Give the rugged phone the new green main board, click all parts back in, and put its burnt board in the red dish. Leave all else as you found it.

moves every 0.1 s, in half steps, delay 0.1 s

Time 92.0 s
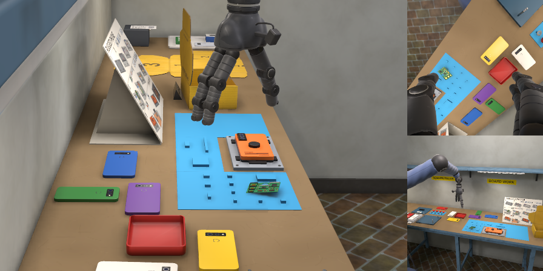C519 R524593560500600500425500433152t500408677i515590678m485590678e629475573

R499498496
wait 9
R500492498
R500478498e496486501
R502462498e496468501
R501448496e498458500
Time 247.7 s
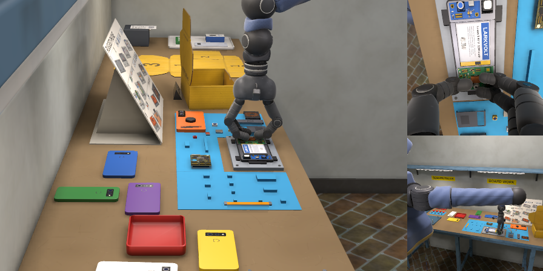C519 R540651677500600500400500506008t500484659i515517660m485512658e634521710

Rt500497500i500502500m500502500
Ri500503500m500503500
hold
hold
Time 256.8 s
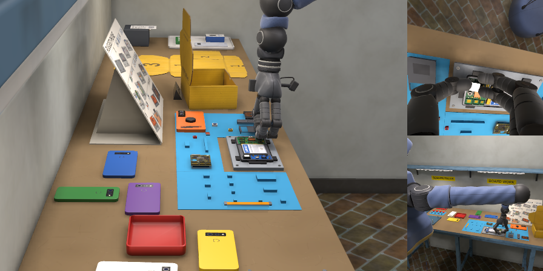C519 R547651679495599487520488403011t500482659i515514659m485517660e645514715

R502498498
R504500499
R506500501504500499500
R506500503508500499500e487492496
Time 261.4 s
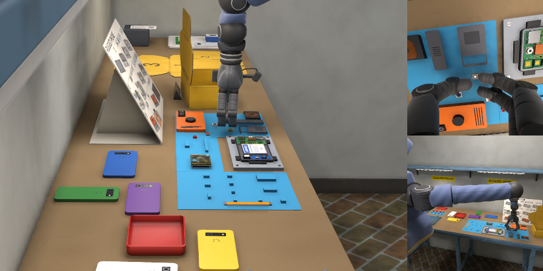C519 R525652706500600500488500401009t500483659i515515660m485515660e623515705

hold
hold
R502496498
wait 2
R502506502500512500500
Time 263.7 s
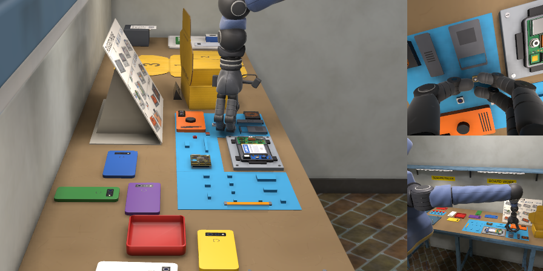C519 R525654707500600500477500403002t500486659i515513660m485509659e623517704

R504486497i500495498
R502484498
R502484498
hold
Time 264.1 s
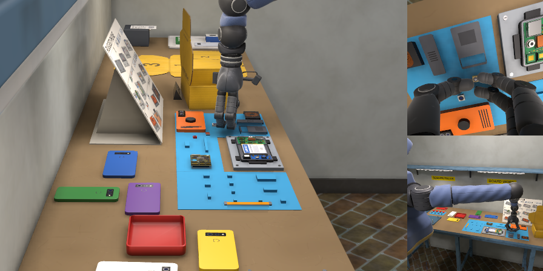C519 R525652707500600500477500403002t500486659i515513661m485509659e623516705

hold
hold
R502490498
R501482494
R504472485500498500500
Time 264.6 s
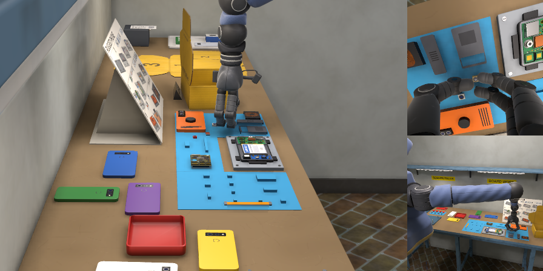C519 R525651707500600500477500403002t500486659i515513661m485509659e624515705

R507468475500494500500
R512470456500492500500
R515478435500492500500
R515486421500492500500
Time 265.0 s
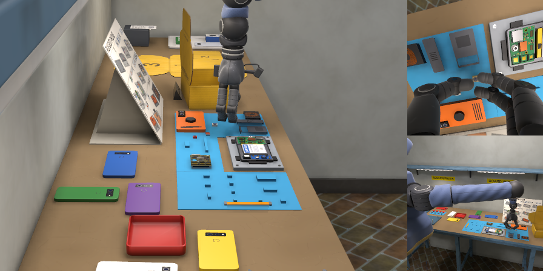C519 R526646700500600500481500402002t500486659i515513661m485509659e626512706

R516494415500490498500e489494493
R516498415500490498500
R515498421500492500500
R513502438500494500500
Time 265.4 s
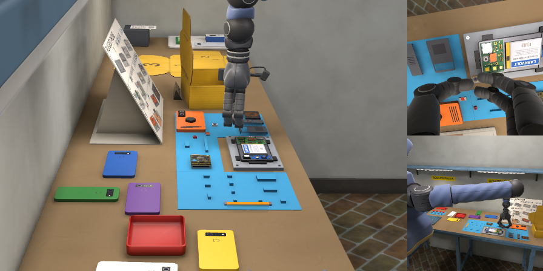C519 R529645683500600501488501401002t500486659i515513661m485509659e625511705

R512508454498494498500
R506512473
R504512487
R501508496
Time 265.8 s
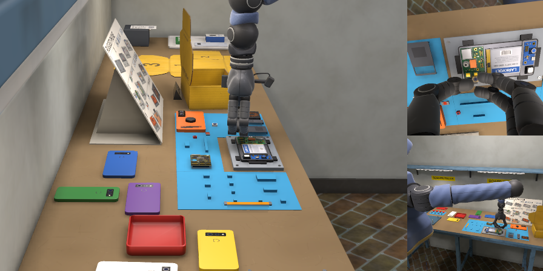C519 R531647675500600500491500400002t500486659i515513661m485509659e623513705

R502502498
R502498498500500502500
hold
hold
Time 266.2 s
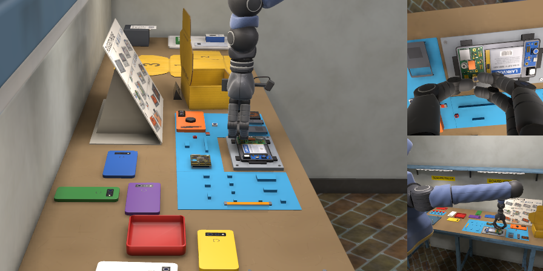C519 R531649674500600500491500400002t500486659i515513661m485509659e624513705

hold
hold
R502500498491500507500
R502502500482502517500
R507504505479500521500e572520538
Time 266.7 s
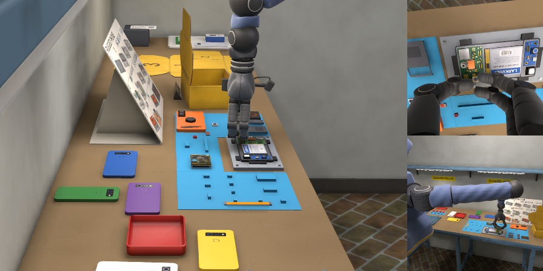C519 R531649674497600496491496401002t500486659i515513661m485509659e629515708

R506502503479498521500
R504500499486498514500
R502500498495500507500
R500500498
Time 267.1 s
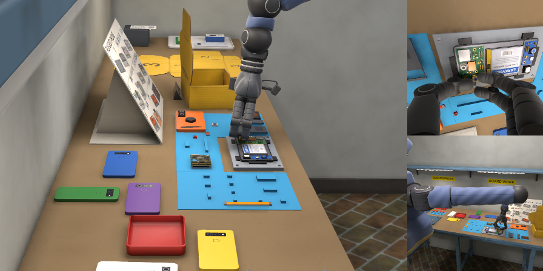C519 R531650674485598484493483402002t500486659i515513661m485509659e639517713

R504500499
R506498501504502497500
R506500503507502493500
R502500498514502486500
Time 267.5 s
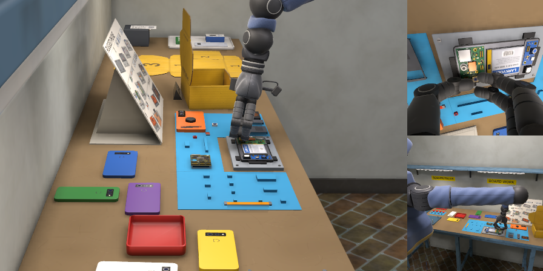C519 R532650675486598486492485402002t500486659i515513661m485509659e638517712

R499500496520500481500t500503499i500494496
R497500494520500481500i500493496
R499500494516500486500
Ri500494497
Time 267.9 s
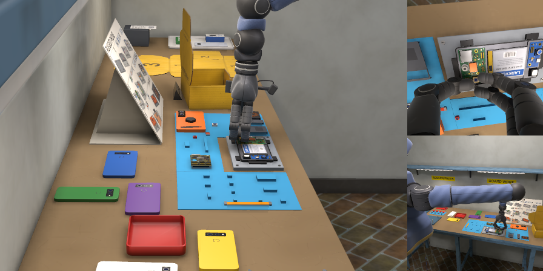C519 R531651675498600497490497401002t500487659i515513660m485509659e625515706

R502498498504500497500
hold
hold
R502498498t500502499i500495498
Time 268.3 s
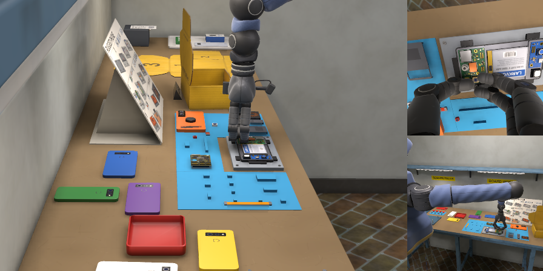C519 R532651675500600500490500401002t500486659i515513660m485509659e624514705

Rt500501500i500498500
Rt500499500i500501500m500501500
Rt500498500i500502500m500503500
Rt500496500i500504500m500504500
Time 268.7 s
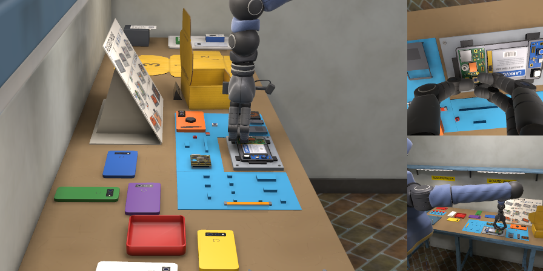C519 R531651675500600500490500401003t500486659i515513660m485510659e624514705

hold
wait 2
Ri500502501
R502496498
R502494498t500499501
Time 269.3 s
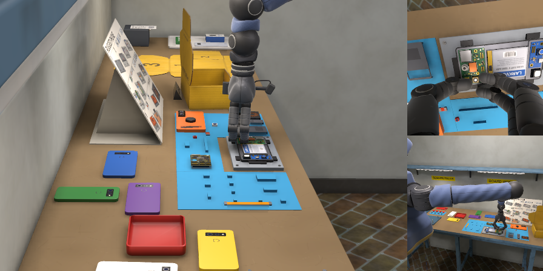C519 R532651675500600500490500401010t500483659i515517660m485513659e624514705

R502488498
R502484498m500502500
R502484498t500501499i500498499
R502486498m500502501
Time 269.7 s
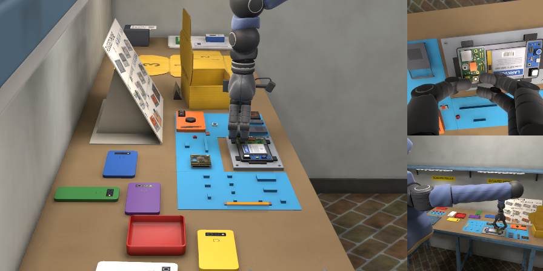C519 R532649675500600500490500400011t500482659i515518661m485514659e624514705

hold
Rm500501501
hold
hold
R502490500t500499500i500501500m500502500
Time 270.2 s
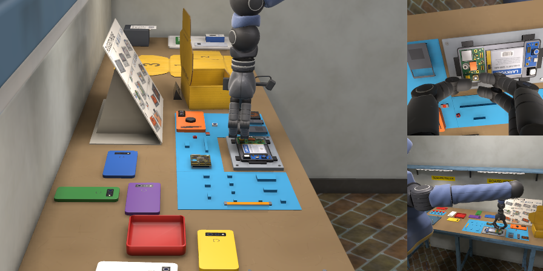C519 R532648675500600500490500401010t500483659i515516660m485515660e624513705

R501482504
R493480519500496500500m500501500
R485484540500490500500e493490495
R479488566500486500500
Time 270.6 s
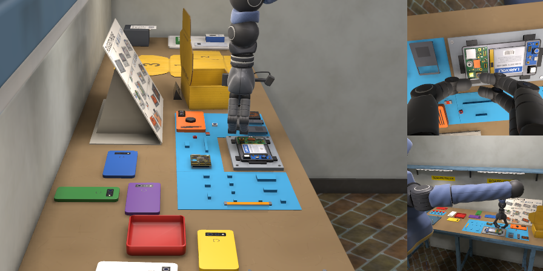C519 R530645680500600500493500400012t500482659i515517660m485516660e625511706

R474492585500482500500
R469494595502480500500
R468496599502480500500
R467498596502480502500e469504482
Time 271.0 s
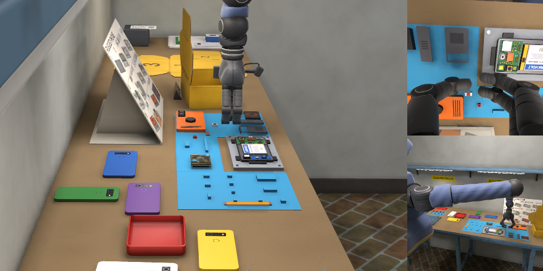C519 R524645700501600499507499400012t500482659i515517660m485516660e622511704

R470502587502482502500
R477512570502484502500e469524482
R488524546502488502500e480546487
R495526525502492502500e487542492
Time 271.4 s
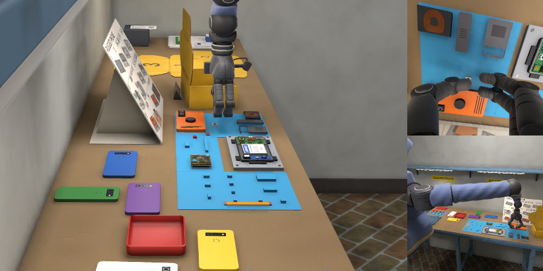C519 R518648715500600499519499402012t500482659i515517660m485516660e617515701

R499520508
R502514498
R501504496
hold
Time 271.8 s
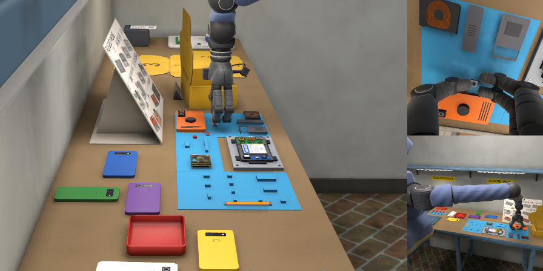C519 R518652716500600500520500402012t500482659i515517660m485516660e617518701

hold
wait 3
R502506500500502500500
R503512504
R502512502
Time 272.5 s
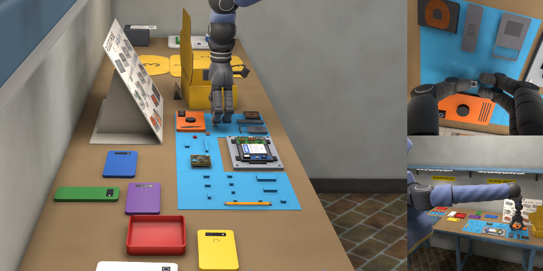C519 R518653717500600500520500402012t500482659i515517660m485516660e616519701

R502504500
R502500498
hold
hold
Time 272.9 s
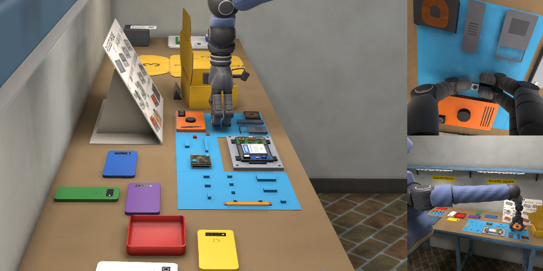C519 R518655717500600500520500402012t500482659i515517660m485516660e616519700

Rt500504500i500496500m500496500
Rt500505500i500495500m500495500
Rt500505500i500495500m500495500
Rt500499500i500495500m500499500
Ri500495500
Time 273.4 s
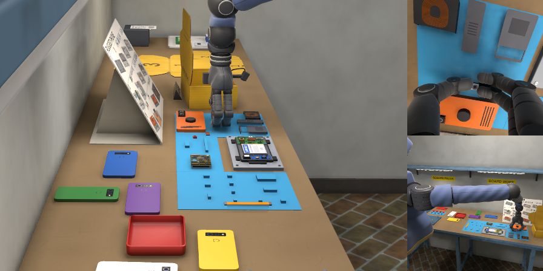C519 R518655717500600500520500402006t500485660i515512660m485515661e616519700

Ri500495500
Rt500503498i500500499m500497498
Rt500505498i500500499m500496498
Ri500500499
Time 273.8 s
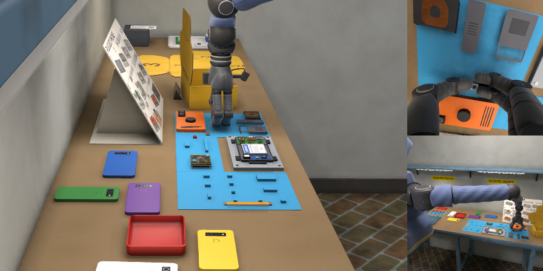C519 R518655717500600500520500402005t500484659i515509659m485514661e616519700

R502494498t500505498m500495498
R502492498
R502488498
R504484497m500494497
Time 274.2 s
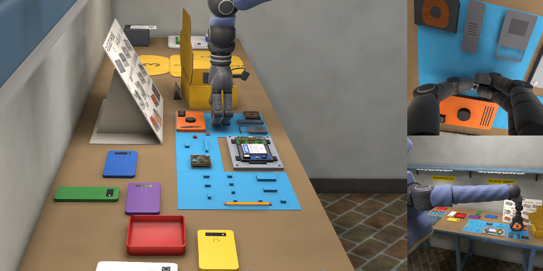C519 R518654717500600500520500402004t500485659i515508659m485515661e616519701

R502484498
R502484498
R502488498
R502492498
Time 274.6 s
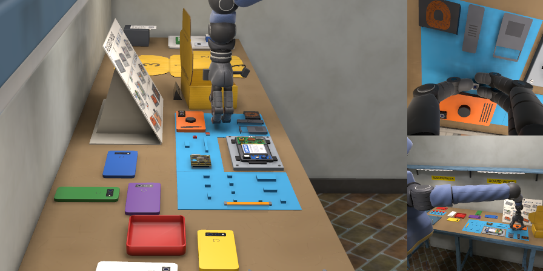C519 R518652717500600500520500402004t500485659i515508659m485515661e617518701

hold
hold
R502490498
R503480494500496500500
R508470483500476500500
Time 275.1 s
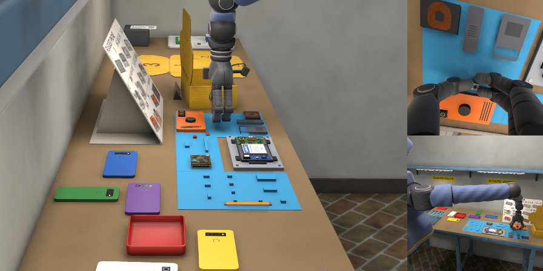C519 R518650717500600500521500402004t500485659i515508659m485515661e617517701

R514466470500450500500
R523472448500424500500
R532480427500408500500e518484510
R536488414500402500500
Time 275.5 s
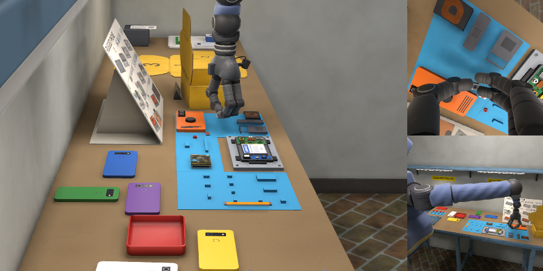C519 R522645707500600500565500424004t500485659i515508659m485515661e622511704

R540496410500400500500
R536496410500398500500e511496507
R535500416500402498500e507504505
R529502433498416498500e500496500
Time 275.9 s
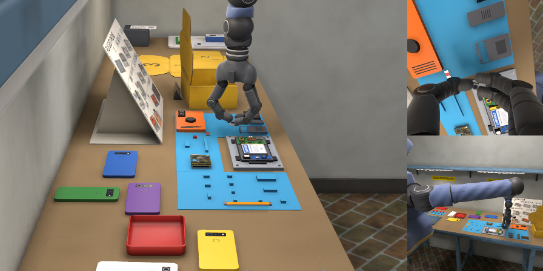C519 R530645689500600501599500488004t500485659i515508659m485515661e625508706

R523506448498434498500
R514508468500464500500
R506510485500488500500
R503510494
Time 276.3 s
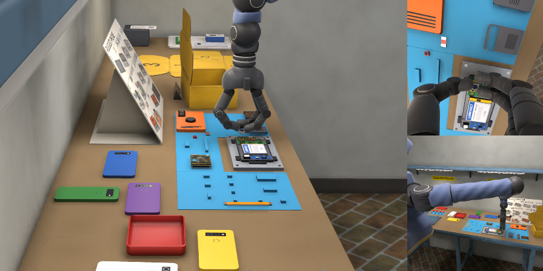C519 R533647681500600501598500519004t500485659i515508659m485515661e625507705

R502506498
R502500498
hold
hold
hold
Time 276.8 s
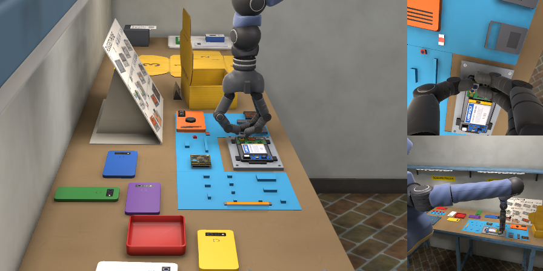C519 R533649681500600500598500519004t500485659i515508659m485515661e625508705

Rt500503499m500493496
hold
hold
R500500498495500491500
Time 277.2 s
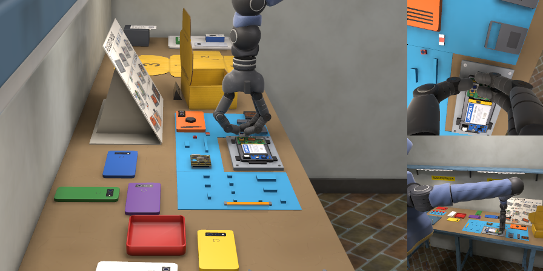C519 R533649681500600500598500519004t500485660i515508659m485514661e625508705

R498504500491498481500e456524476
R496506499488498475500e445536469
R500506498489500477500
R500502498494500485500
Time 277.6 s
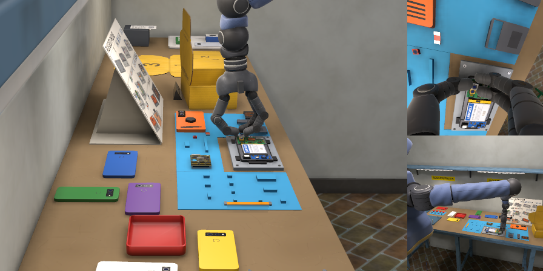C519 R533650681515599492597487520004t500485660i515508659m485514661e616512700

R502498498
R502500498
R500500500
R498500502503500504500
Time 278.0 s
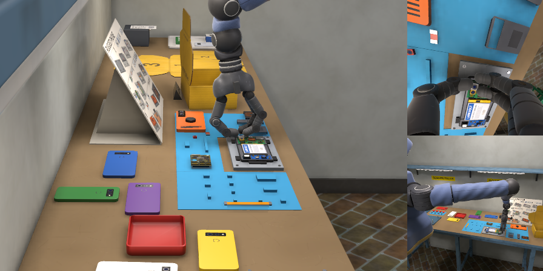C519 R532650681518598491597484521004t500485660i515508659m485514661e613513698

R498500502503500510500
R502500502508502517500
R502500500511502521500
R504498497511500521500
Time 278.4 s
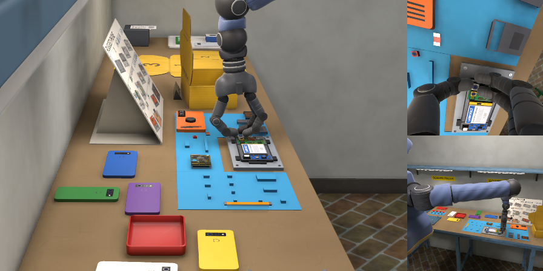C519 R532651682508600496598493519004t500485659i515508659m485515661e620512703

R504498497508500517500
hold
hold
R499498496500500502500
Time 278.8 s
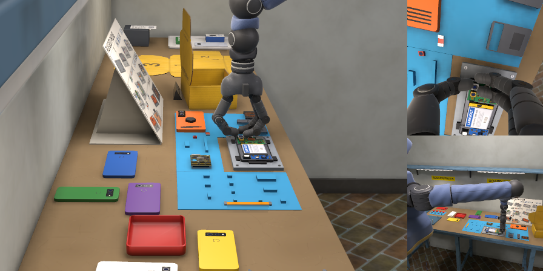C519 R532651682501600500598499520004t500485659i515508659m485515661e624512705

hold
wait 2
Rt500503498m500496498
Rt500501500m500498500
Rt500499500i500501500m500501500
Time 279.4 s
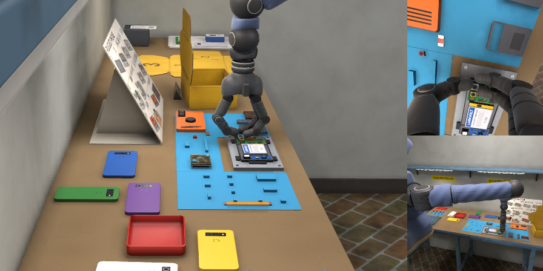C519 R532651682500600500598500520004t500485659i515508659m485515661e625512706

R502498498t500497500i500503500m500502500
Rt500496500i500504500m500504500
Rt500496500i500504500m500504500
Rm500505501
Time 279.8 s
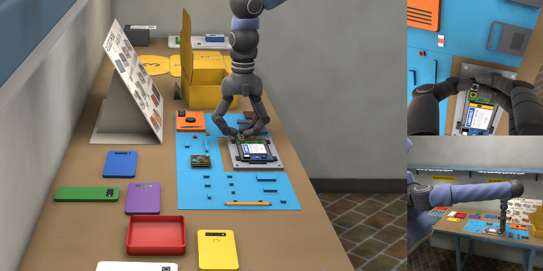C519 R532651682500600500598500520009t500482659i515511659m485516660e625512706

hold
Rm500504501
R502496498m500504501
R502494498
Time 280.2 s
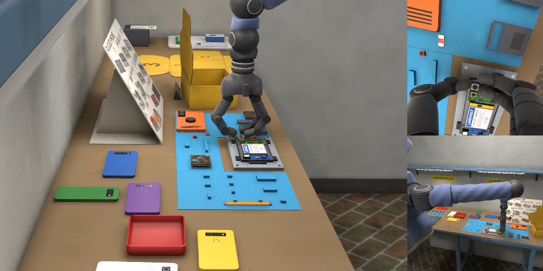C519 R532651682500600500598500519013t500480659i515513659m485518660e625512706

R502488498m500504502
R502484498
R502484498i500503500m500498500
R502488498t500501499m500496499
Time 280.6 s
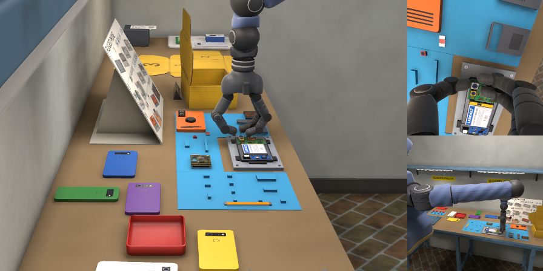C519 R532649682500600500598500519015t500480659i515513659m485522661e626511706

R502492498i500503501m500495499
Ri500502501
hold
hold
